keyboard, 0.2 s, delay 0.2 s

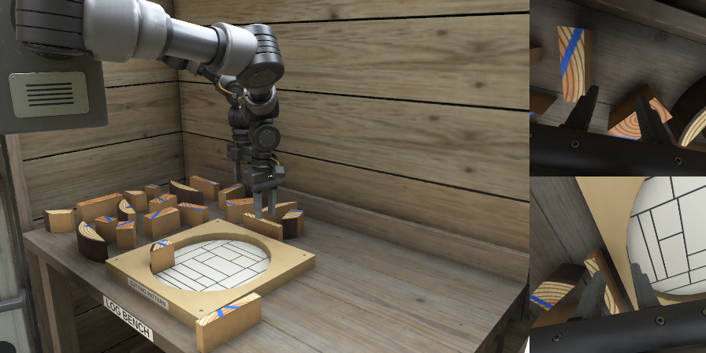R -5 447 1150, 0 100 0, -79 0 -62, 33. L -74 448 1451, 0 100 0, 75 0 -66, 49. Base. Camera 556, 0 29 96, 100 1 0

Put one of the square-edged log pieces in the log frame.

B 8 0 2.8
